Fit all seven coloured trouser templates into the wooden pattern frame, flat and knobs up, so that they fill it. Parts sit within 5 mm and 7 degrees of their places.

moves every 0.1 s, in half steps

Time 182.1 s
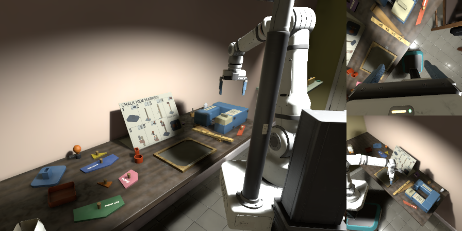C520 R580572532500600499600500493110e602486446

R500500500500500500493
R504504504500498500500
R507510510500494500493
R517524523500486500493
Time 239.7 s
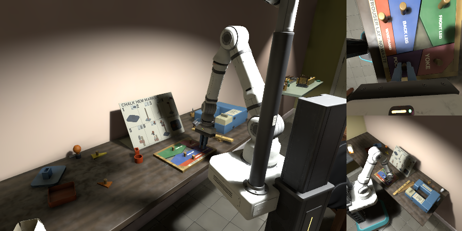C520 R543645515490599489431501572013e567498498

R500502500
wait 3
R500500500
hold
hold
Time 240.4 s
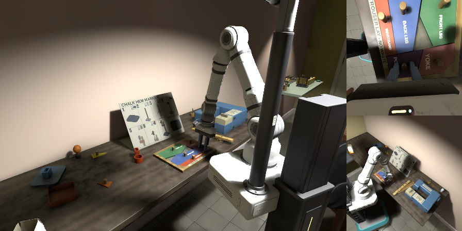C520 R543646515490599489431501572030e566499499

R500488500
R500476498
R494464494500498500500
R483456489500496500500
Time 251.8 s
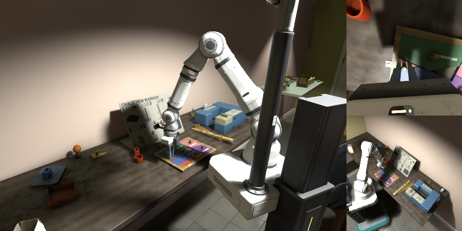C520 R499646490500600499546500589022e540505476

hold
hold
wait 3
R500488500
R498474500
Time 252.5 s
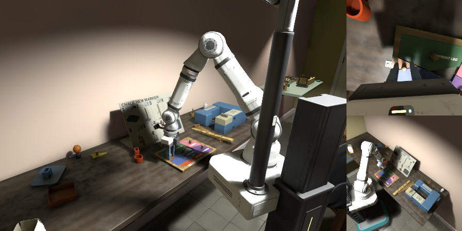C520 R499645490500600499546500589030e540504476

R492454502
R482440501
R452436503502498502500
R424444505504494504500
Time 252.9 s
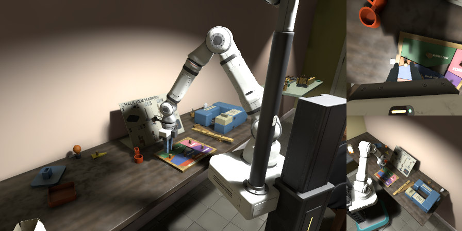C520 R494634491500600500546500589030e546500473

R399460506504492506500
R389476507502492506500
R385488509502494506500
R385496509504494508500
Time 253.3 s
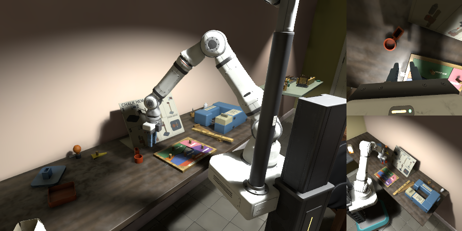C520 R472628492496600502541500591030e539505473

R385500507504492508500
R385504507504492508500
R383506507504494508500
R383510507504494508500
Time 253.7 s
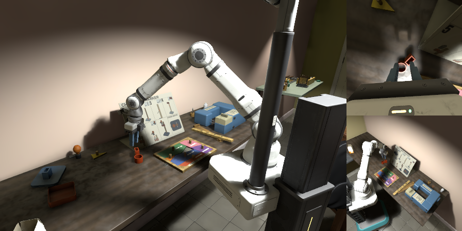C520 R448629494491599504536500593030e527515474

R385510507504492508500
R385512509502492508500
R385512509502494508500
R387514507502494508500
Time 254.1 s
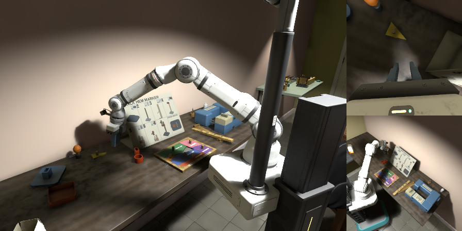C520 R424631496486599505532500595030e514532475

R395514506504492508500
R405516506504492508500
R424518505504494508500
R442520504502494508500
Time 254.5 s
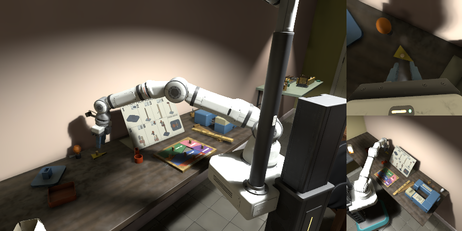C520 R407634497481598506527500596030e505553475

R466516502502494508500
R484514501
hold
R498504500
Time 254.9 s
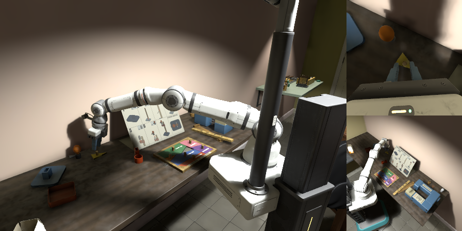C520 R400638497478597506524500597030e503560476

hold
hold
R502508500
R502518500
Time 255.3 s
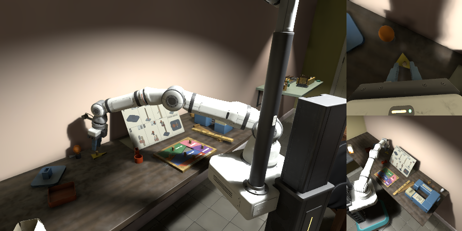C520 R400638497477597506524500597030e502560476

R502528502
R500534502
R500532500
R500524498
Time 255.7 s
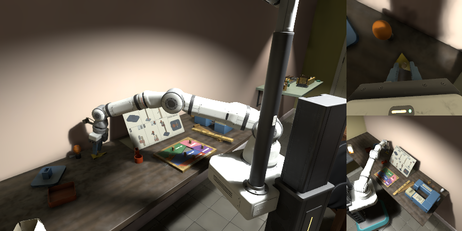C520 R400645498477597506524500597030e502564476

R500514498
R500508500
R500504500
hold
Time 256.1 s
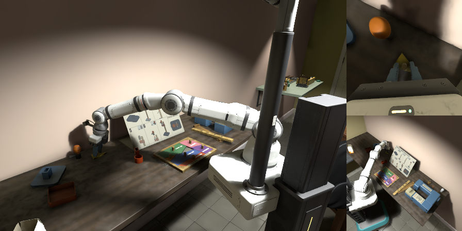C520 R400647497477597506524500597030e502565476

hold
R500498500500500500493
hold
R500500500500500500493
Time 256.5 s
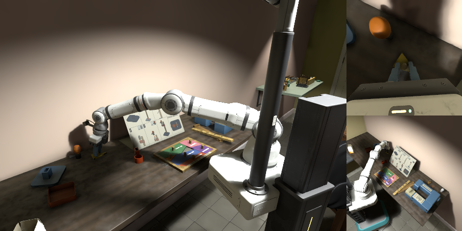C520 R400647497477597506524500597023e502565476

R500500500500500500493
R500500500500500500493
R500500500500500500494
hold
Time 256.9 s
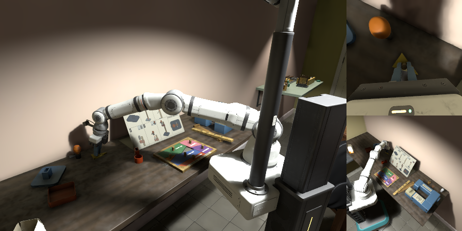C520 R400647497477597506524500597013e501565476

R500500500500500500495
R500500500500500500495
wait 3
R502488500
R502476500
R508458502500502502500
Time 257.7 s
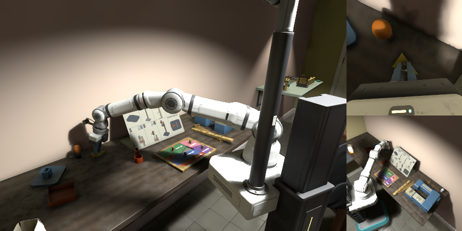C520 R401644497477597506524500597013e502563476

R516450503500508500500
R524446505500518500500
R534452506500526500500
R544458507500534500500
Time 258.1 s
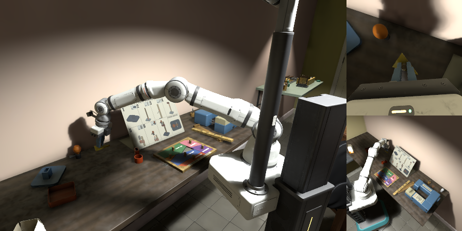C520 R406634499478597509538500593013e505551475

R552462509500538500500
R554470509498540500500
R556478509498540500500
R560482510500540498500
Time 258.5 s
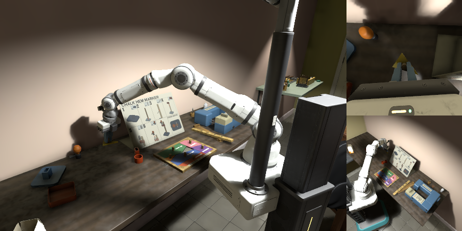C520 R417628501481597514562501578013e512536474

R562484510500540498500
R562486510500540500500
R561490512500540500500
R562492510500540500500
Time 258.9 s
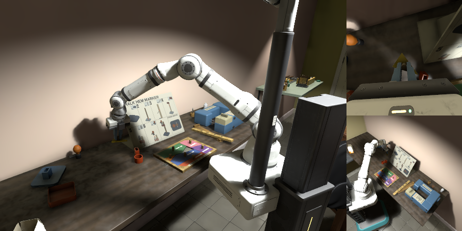C520 R430626503486597520582500557013e518526474

R562494510500540498500
R562494510500538498500
R562496510500538500500
R564496508500540500500
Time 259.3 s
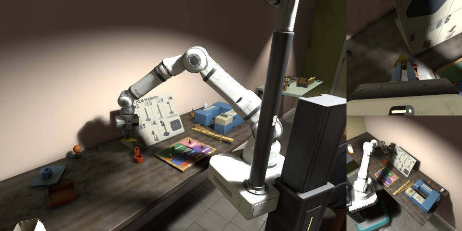C520 R443625505492597523595500532013e524519473

R564498508500540500500
R562498510500540498500
R562500510500540498500
R562500510500540500500
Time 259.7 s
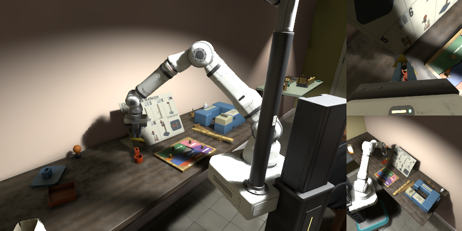C520 R456625506499597524600500504013e529513474

R564502508500540500500
R564502508500540500500
R564504508500540500500
R562504508500540500500
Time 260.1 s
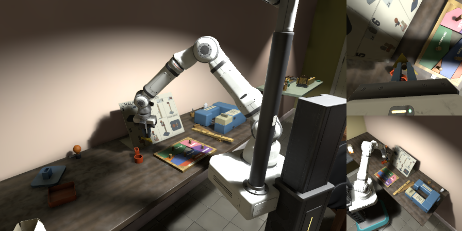C520 R469625508506597524597500475013e534509474

R562502508500540498500
R562502508500538498500
R564504508500538500500
R564504508500540500500
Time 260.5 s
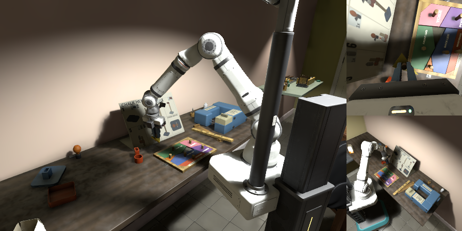C520 R482626510512597521586500449013e539505475

R564506508498540500500
R562506508498540498500
R562506508500540498500
R562508506500540500500
